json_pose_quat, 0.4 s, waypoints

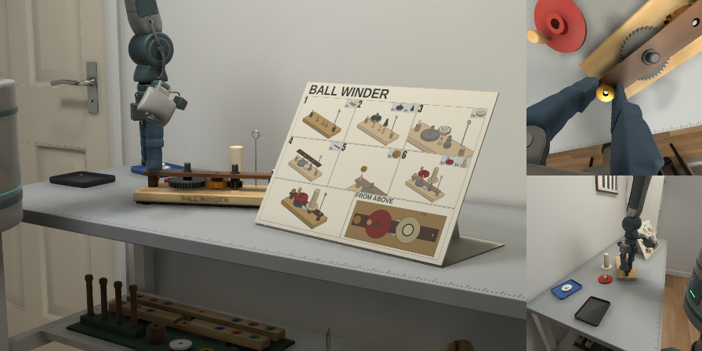R 451 -171 81, 0 0 -100, -59 -81 0, 26. Base. Camera -916 -1293 367, 84 52 -18, 52 -85 -1
{"arm": {"position": [0.451, -0.171, 0.081], "rotation": [0.000, -0.952, 0.307, 0.002], "gripper": 0.026}, "base": [0.000, 0.000, 0.000]}

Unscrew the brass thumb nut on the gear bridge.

{"arm": {"position": [0.451, -0.171, 0.080], "rotation": [0.000, -0.950, 0.312, 0.003], "gripper": 0.038}}
